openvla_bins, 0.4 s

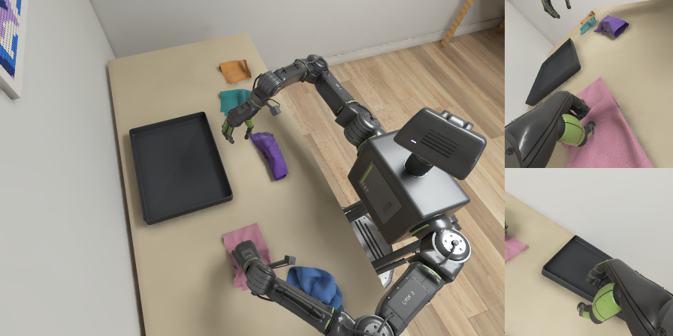R -47 -107 1093, -5 66 75, -94 22 -26, 40, tips 15 19 124, 21 74 125, 4 74 125, -13 75 122, -27 77 109. L -8 305 1034, -2 50 87, 39 80 -45, 2, tips 17 -45 120, 21 -61 124, 4 -62 124, -13 -60 122, -28 -62 109. Base. Camera 1835, 0 -52 -85

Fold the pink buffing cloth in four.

128 128 128 128 128 128 106 128 128 128 128 128 128 128 128 128 128 128 128 128 128 128 129 130 127 128 128 128 0 128 127 127 127 129 128 128 129 128 128 129 128 128 129 128 128 128 128
